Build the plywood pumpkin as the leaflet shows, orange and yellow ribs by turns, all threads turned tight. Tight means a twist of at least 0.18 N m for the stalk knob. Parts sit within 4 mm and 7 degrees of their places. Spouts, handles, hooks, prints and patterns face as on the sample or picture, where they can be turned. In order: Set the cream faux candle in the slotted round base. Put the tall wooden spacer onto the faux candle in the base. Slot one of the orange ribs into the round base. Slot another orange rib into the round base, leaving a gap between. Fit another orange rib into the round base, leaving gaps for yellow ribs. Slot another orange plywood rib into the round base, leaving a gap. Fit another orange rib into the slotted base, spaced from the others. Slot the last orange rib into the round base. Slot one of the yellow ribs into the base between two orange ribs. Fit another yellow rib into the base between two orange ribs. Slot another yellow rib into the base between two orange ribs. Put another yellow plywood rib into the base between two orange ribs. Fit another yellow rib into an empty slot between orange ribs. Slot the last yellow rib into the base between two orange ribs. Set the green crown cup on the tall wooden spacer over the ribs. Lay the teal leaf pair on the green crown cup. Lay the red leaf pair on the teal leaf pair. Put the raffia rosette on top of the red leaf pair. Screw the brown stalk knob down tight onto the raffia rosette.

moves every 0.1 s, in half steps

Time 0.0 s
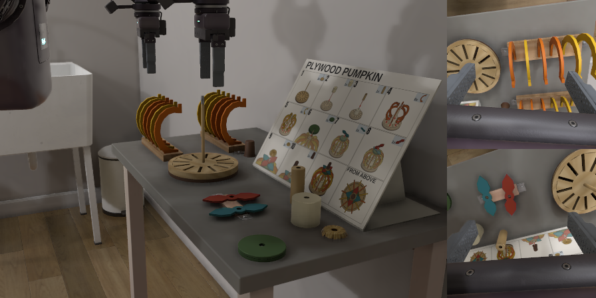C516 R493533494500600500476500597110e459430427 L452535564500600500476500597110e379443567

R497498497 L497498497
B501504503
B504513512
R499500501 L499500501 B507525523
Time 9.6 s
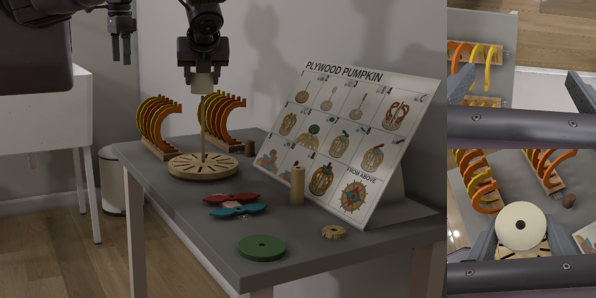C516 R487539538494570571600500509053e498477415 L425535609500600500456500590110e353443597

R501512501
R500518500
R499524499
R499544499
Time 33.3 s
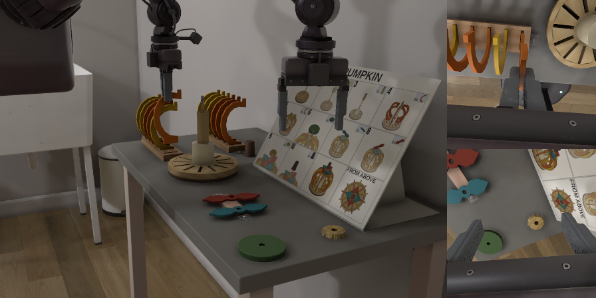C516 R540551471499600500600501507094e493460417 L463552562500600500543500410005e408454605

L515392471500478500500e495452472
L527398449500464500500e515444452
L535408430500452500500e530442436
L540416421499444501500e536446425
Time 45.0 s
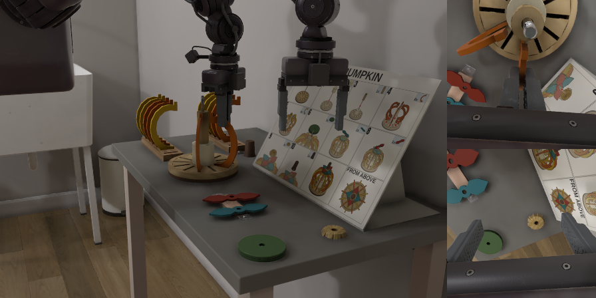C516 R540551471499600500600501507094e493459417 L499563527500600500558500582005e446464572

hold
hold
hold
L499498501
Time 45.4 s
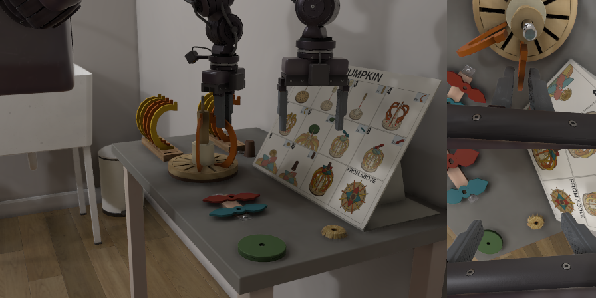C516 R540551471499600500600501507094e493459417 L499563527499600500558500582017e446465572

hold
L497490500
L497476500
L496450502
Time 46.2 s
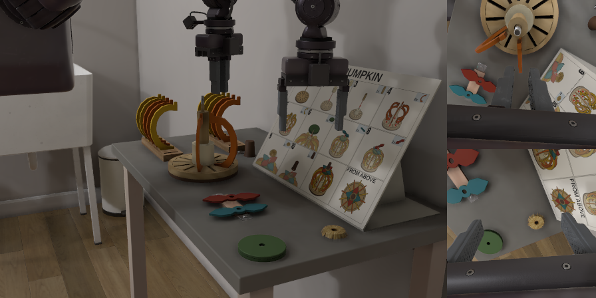C516 R540551471499600500600501507094e493459417 L496543531500600500571500571017e439453574

L443486564500572500500
L435508573500584500500e444476555
L434514575500588500500e441478552
L431514575500590500500e438482549
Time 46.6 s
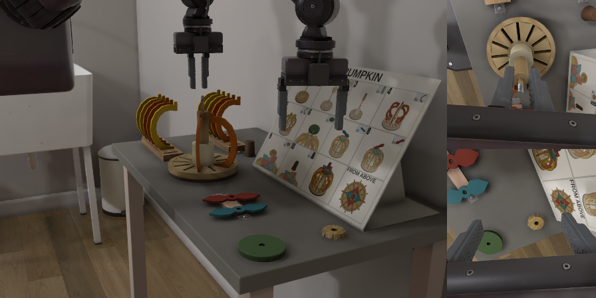C516 R540551471499600500600501507094e493459417 L482544547500600500599500515017e426447586

L431514575500592500500e436486545
L431514575500590500500e436494545
L432514574500590500500e436520561
L434514575500590500500e435542568
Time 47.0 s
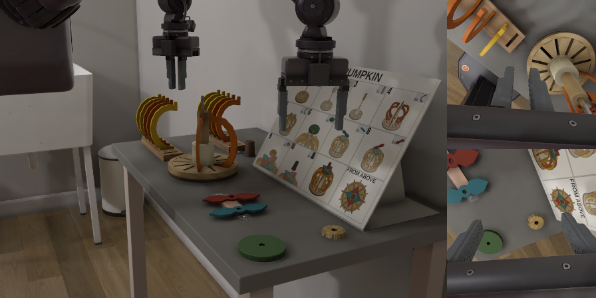C516 R540551471499600500600501507094e493459417 L468547563500600499586500449017e410446598

L434516575501588501500e432546562
L440514567503578500500
L452512551501564499500
L469514532500542500500
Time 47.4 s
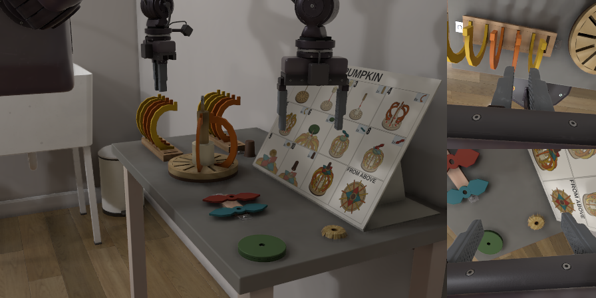C516 R540551472500600500600500507094e493460417 L456551576501600499548499412017e395454609

L485522514501520501500e498524514
L496520504e511526512
L499510501
L497502500500500500500
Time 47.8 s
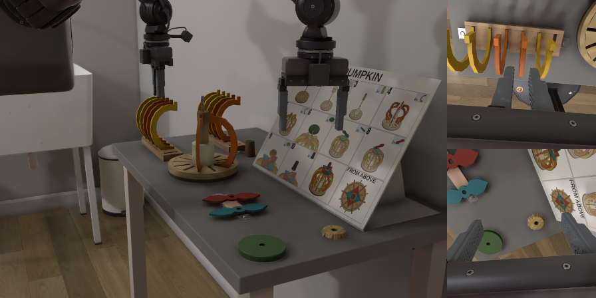C516 R540551471499600500600501507094e493459417 L455554578500600500543500410017e395458611

hold
L497498497
hold
hold
L500500500
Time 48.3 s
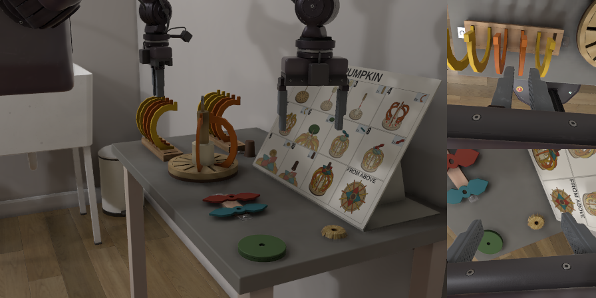C516 R540551471500600500600500507094e493459417 L455554577500600500543500410017e395458611

hold
L499498499
hold
hold
L499518499
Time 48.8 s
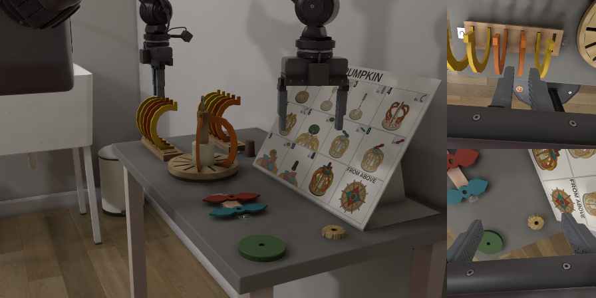C516 R540551471500600500600500507094e493459417 L455554577500600500543500410017e395458611

L499538499
L497546500e517528507
L497540500500500500483e515534510
L497524500e509524508
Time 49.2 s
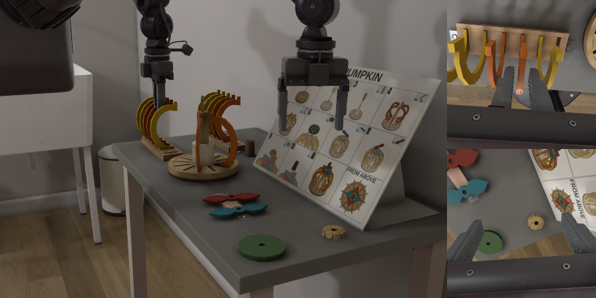C516 R540551471499600500600501507094e493460417 L455564577499600500543500410017e398463613

hold
hold
hold
hold
L499496499
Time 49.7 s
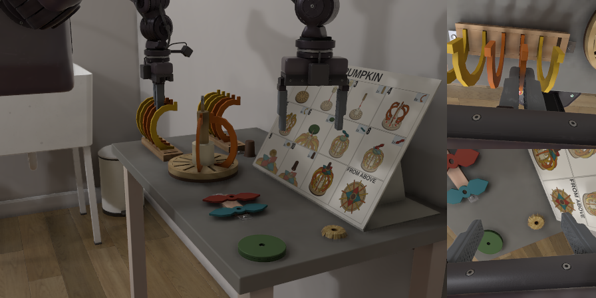C516 R540551471500600500600500507094e493460417 L455564577500600500543500410005e398464613

L499484499
L499468499
L497442500
L497416500
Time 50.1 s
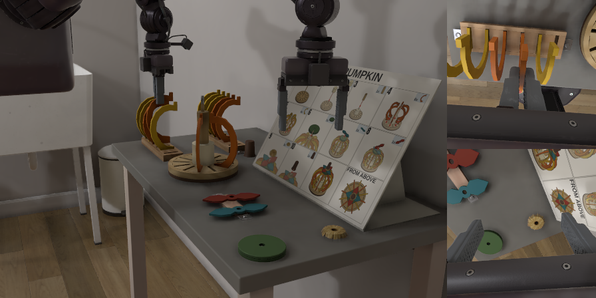C516 R540551471499600500600501507094e493460417 L456557577500600500543500410005e396462613

L497394497e478458486
L500382494e477438475
L504380480e485420457
L512392462e498424451
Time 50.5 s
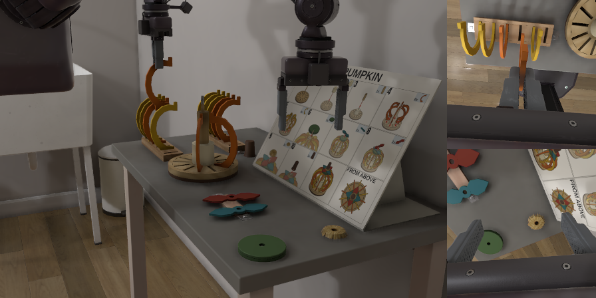C516 R540551472500600500600500507094e493460417 L456532575500600500543500410005e390449607

L521424433500500500500e528440450
L533462409e550446446
L539502396e572462446
L538528390e586486451
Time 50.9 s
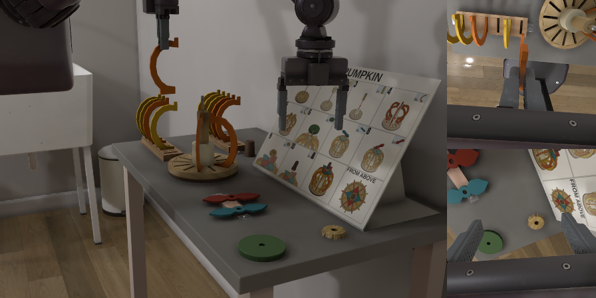C516 R540551471500600500600500507094e494459417 L463523557500600501543501410005e399437595

L538544390499502499500e599508457
L537554394e602522457
L531572410
L522590429
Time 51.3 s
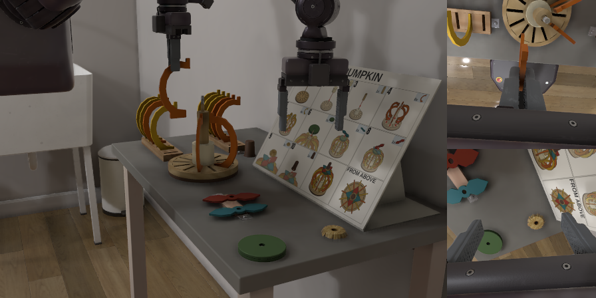C516 R540552471500600500600500507094e493460417 L471535535499600501542501409005e420440585

L513602458
L505602486
L499578499
L496548502e521522494
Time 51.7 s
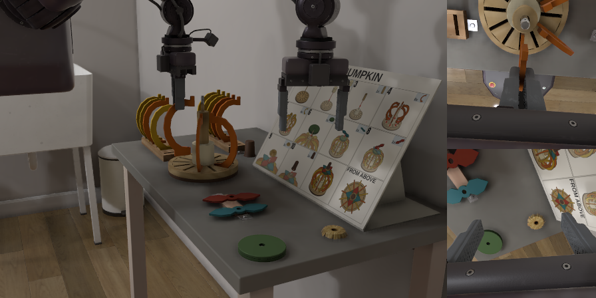C516 R540551471499600500600501507094e493459417 L473555529500600500542500409005e432450582

L497522503
hold
L497500500
hold
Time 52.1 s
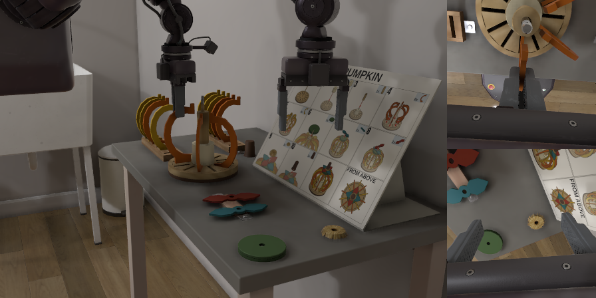C516 R540551471499600500600500507094e493459417 L473558529500600500542500409005e433451582

hold
hold
L496498502
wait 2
L496500502
L496504502
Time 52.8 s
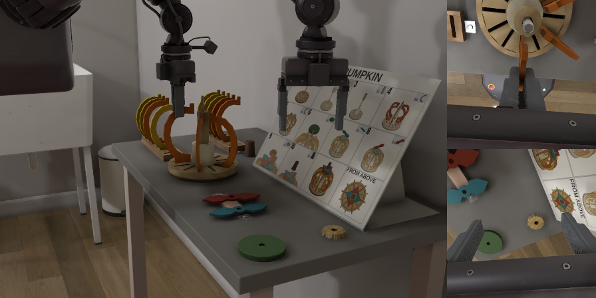C516 R540551471499600500600501507094e493459417 L473558530500600500542500409005e433451582

L495506503
L496508502
L497508500
L497508500
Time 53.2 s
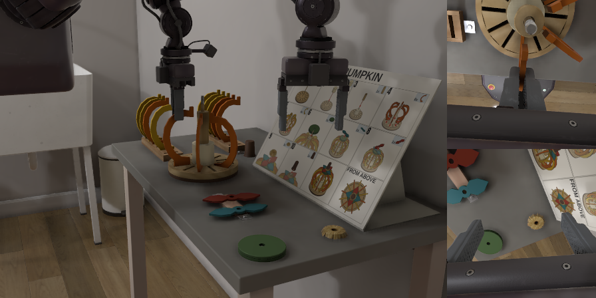C516 R540551471499600500600500507094e493459417 L473560530500600500542500409005e434452582

L497510500
L497510500
L497510500
L496510502
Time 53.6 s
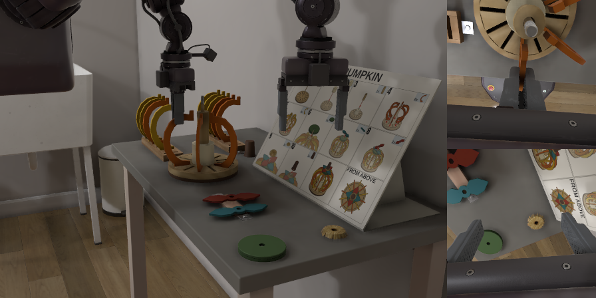C516 R540551471499600500600500507094e493459417 L473562530500600500542500409005e435454582

L497508503
hold
hold
L497500500
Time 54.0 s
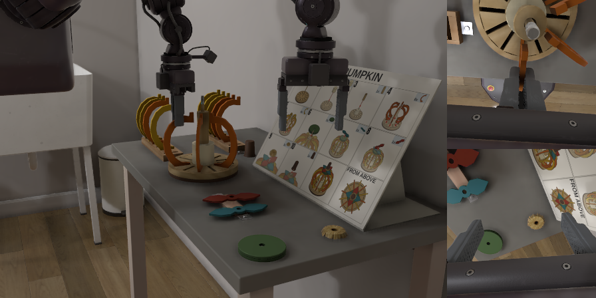C516 R540551471500600500600500507094e493459417 L473563530500600500542500409005e435454582

hold
hold
L497500500500500500512
hold
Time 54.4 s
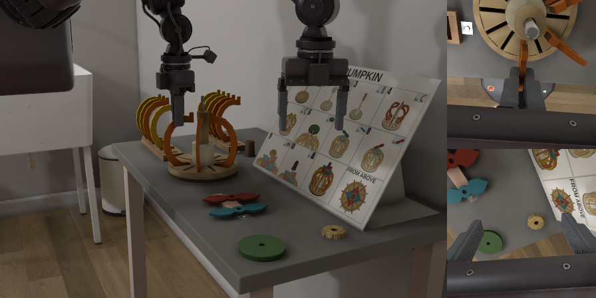C516 R540551471499600500600500507094e493459417 L473563530500600500542500409005e435454582

hold
hold
L499496501
L499480501
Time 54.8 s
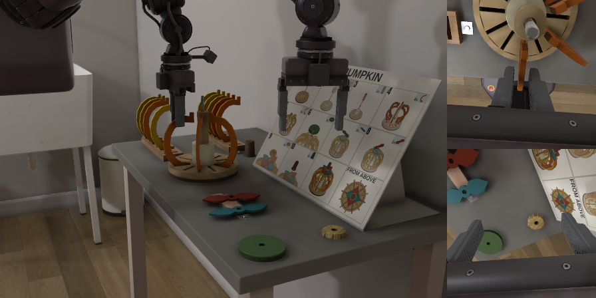C516 R540551471499600500600501507094e493459417 L473563530500600500542500409017e435454582

L497462503
L501444511
L510436528
L528454562
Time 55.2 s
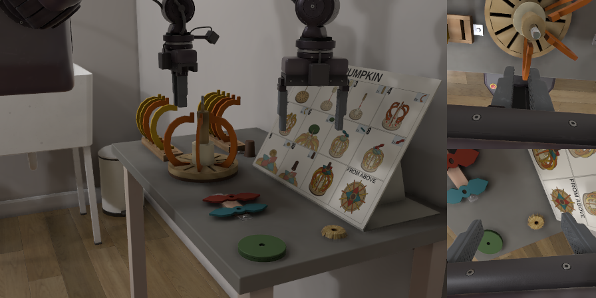C516 R540551471500600500600500507094e493459417 L475551534501600500542500409017e430449584

L544478595e472490523
L552490613
L554492620
L556492621
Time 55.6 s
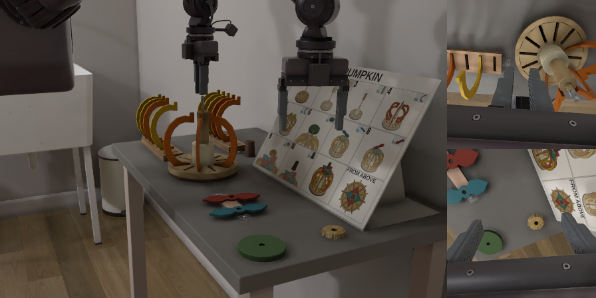C516 R540551471499600500600501507094e493459417 L487549559500600500542500409017e424448590

L556492618e507534522
L554492617e515542519
L551496614500498500500e523534504
L541504592e525532498
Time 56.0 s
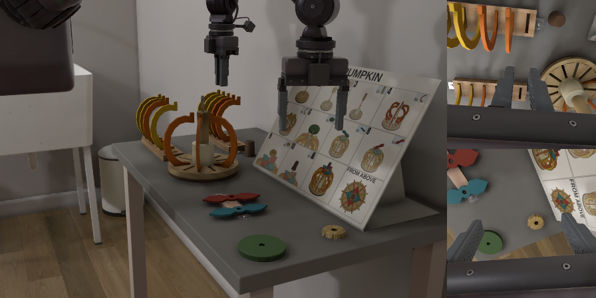C516 R540551471500600500600500507094e493459417 L498548582500600499543499410017e426455593

L527516564e525534498
L512528532e521532500
L502532510
L497522500
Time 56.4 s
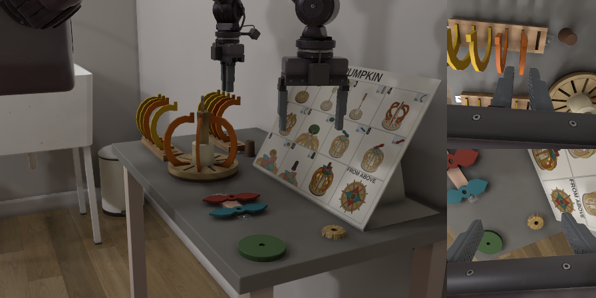C516 R540551471500600500600500507094e493459417 L502553590500600499543500410017e429460594

L497508500
hold
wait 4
L497498497
hold
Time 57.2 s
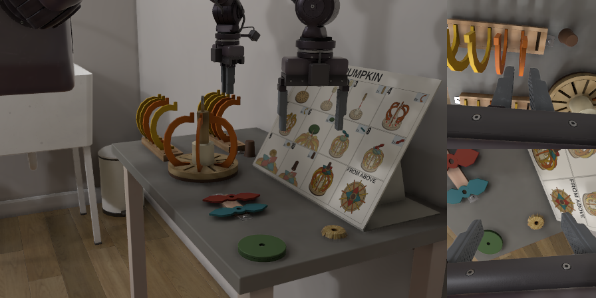C516 R540551471499600500600500507094e493459417 L502554590500600500543500410017e429461594

hold
hold
L497518500
L497538500
L497546500e513540506
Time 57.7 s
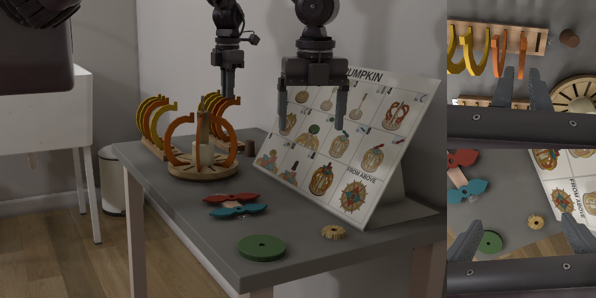C516 R540551471500600500600500507094e493459417 L502558590500600500543500410017e430463594

L497540500501500499483e514538505
L497524500
hold
L496498499500500500500
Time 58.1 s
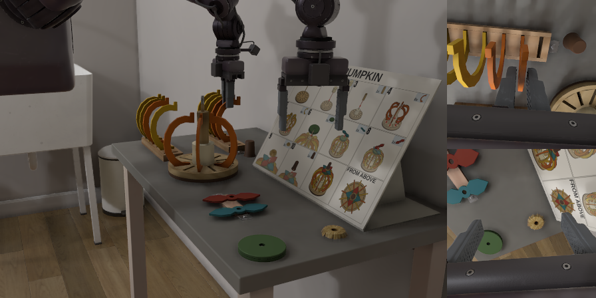C516 R540551471499600500600501507094e493459417 L502564590500600500543500410012e431468596

hold
hold
L497496500
L497484500
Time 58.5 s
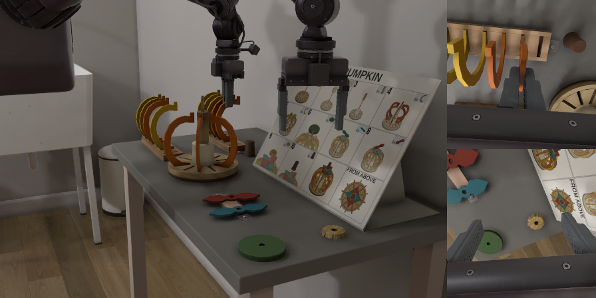C516 R540551471499600500600500507094e493459417 L502564590500600500543500410005e431468596

L496470499500498500500
L497466492500486500500
L496472483500470500500
L497482470500444500500
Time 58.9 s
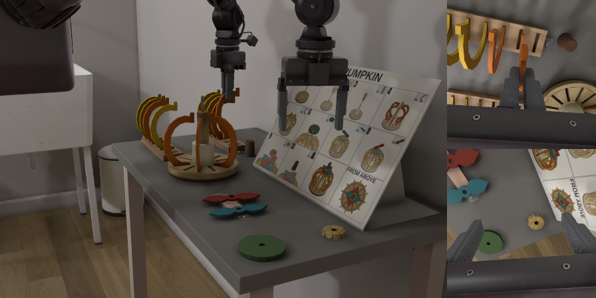C516 R540551471500600500600500507094e493459417 L502557587500600500558500418005e430465596

L498490460500422500500
L496494454500412500500e512510492
L495494451500408500500e512500487
L494492449500404500500e513492482
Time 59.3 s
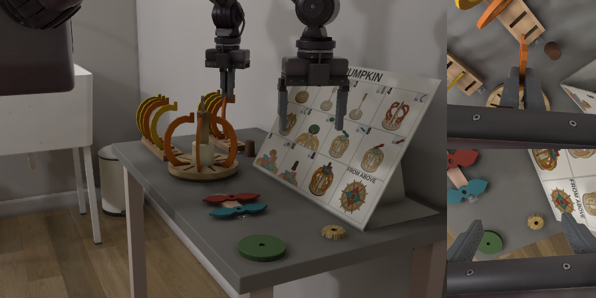C516 R540551471499600500600501507094e493460417 L502556577500600500596500472005e431466595

L494492449500404500500e516496482
L495492451499404499500e512492484
L495494451499404499500e514488478
L495492451499404501500e516490476
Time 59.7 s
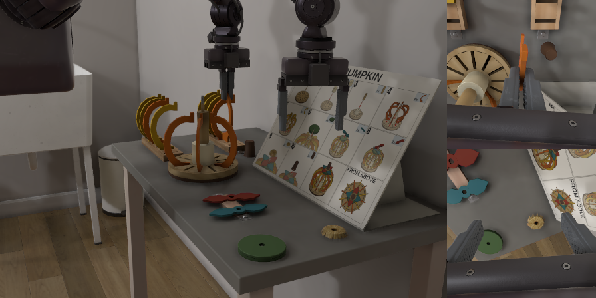C516 R540551471499600500600501507094e493459417 L501555566500600500590500543005e433464592

L497492449499404501500e517496478
L495492451500404500500e516498479
L495494451500404500500e516500479
L495492451499402499500e516496476
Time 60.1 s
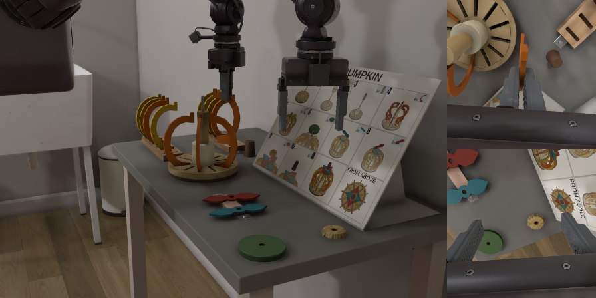C516 R540552471499600500600501507094e493459417 L501553556500600500547500588005e436463587

L495492451499404499500e516498476
L496492454500408500500e517498475
L494496455500412500500e518502476
L496502465500432500500e515508484
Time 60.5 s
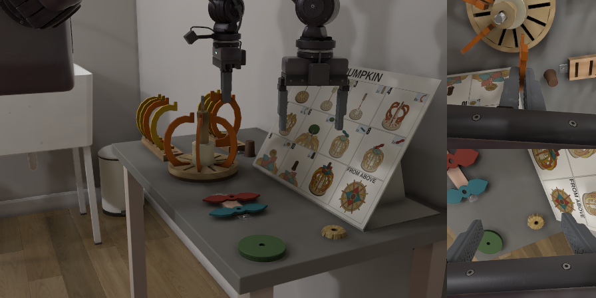C516 R540551471499600500600500507094e493459417 L501552544500600500473500596005e439461583

L496512478499454499500
L497522492499476499500
L496530499500492500500
L497520500500498500500
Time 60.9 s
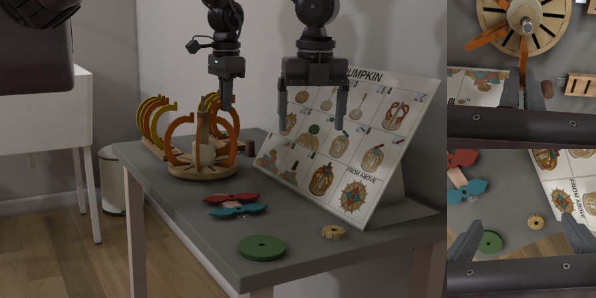C516 R540551471500600500600500507094e493459417 L500558543500600500458500591005e441465582

L499506499
hold
hold
L496498502
L496502502
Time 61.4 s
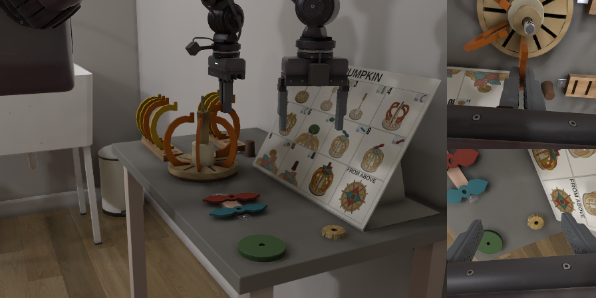C516 R540551471500600500600500507094e493459417 L501558542500600500458500591005e441466582

L496504502
L496506502
L497508500
L497510500
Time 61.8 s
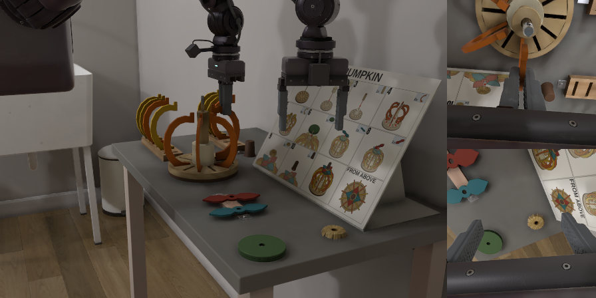C516 R540551471499600500600500507094e493459417 L500559542500600500458500591005e441467582

L497510500
L496510502
L496508502
L497508503
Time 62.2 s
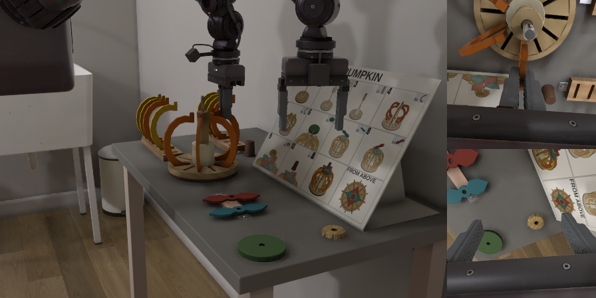C516 R540551471499600500600501507094e493459417 L500562542500600500458500591005e442468582

L499508501
hold
L497500500
hold
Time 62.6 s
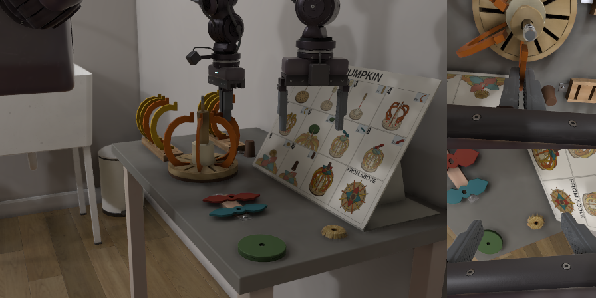C516 R540551471499600500600501507094e493459417 L501563542500600500458500591005e442469582

hold
L497498500500500500512
hold
hold
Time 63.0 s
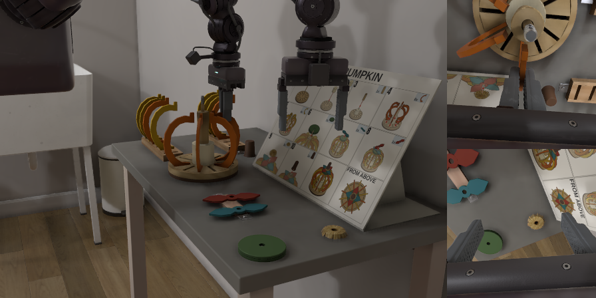C516 R540551471499600500600500507094e493459417 L501563542500600500458500591011e442469582

hold
hold
hold
hold
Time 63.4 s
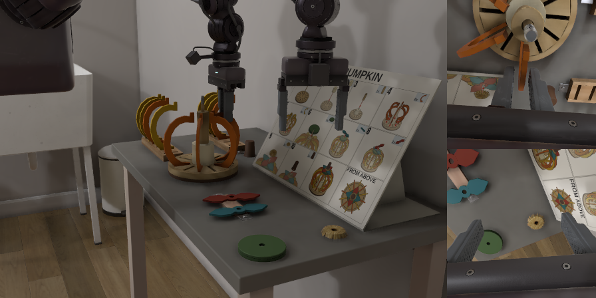C516 R540551471499600500600500507094e493459417 L501563542500600500458500591017e442469582

hold
hold
R497492500 L496494502
R497480500e503484505 L496482502e502482494
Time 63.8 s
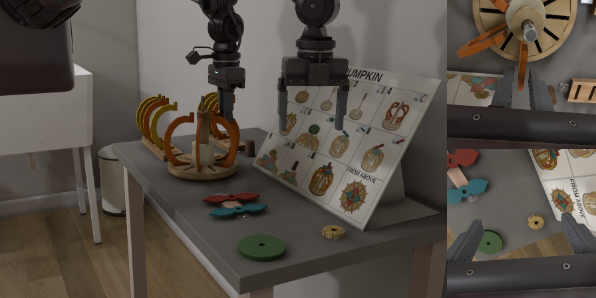C516 R540551471499600500600501507094e493459417 L500563542500600500458500591017e442469582

R496464502e503468505 L497464500e502464494
R496452502e503458505 L497452500e504458496
R497446500e502456507 L497446500e503456497
R497450500e502456507 L496450502e503458497
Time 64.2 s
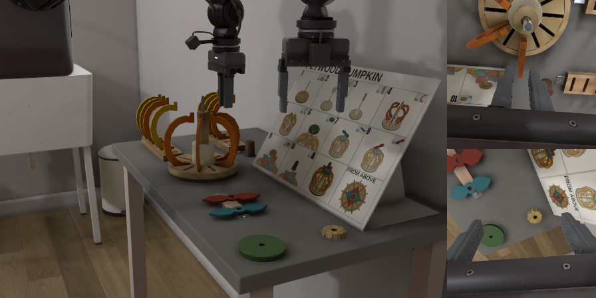C516 R540541471500600500600500507094e493451417 L500553542500600500458500591017e442459582

R497458500e503460505 L496460502e504462496
R497460500e505460507 L497460500e504462496
R497462500e505460507 L497462500e504464496
R496474502e506468508 L497474500e505472497
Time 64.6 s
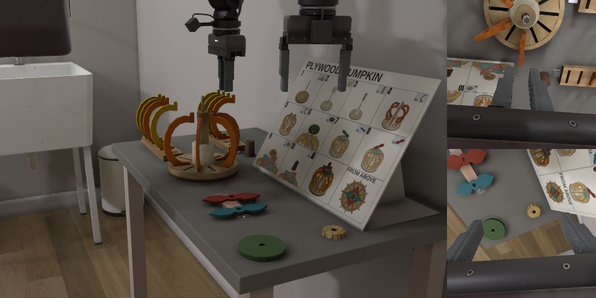C516 R540532471500600500600500507094e493441417 L501544542500600500458500591017e442450582

R496490502 L496492502
hold
hold
hold
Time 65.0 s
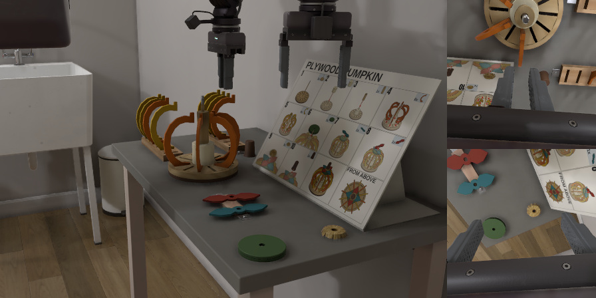C516 R540532471499600500600501507094e493440417 L500543543500600500458500591017e442449582

hold
L486498509
L472500523
L449504543
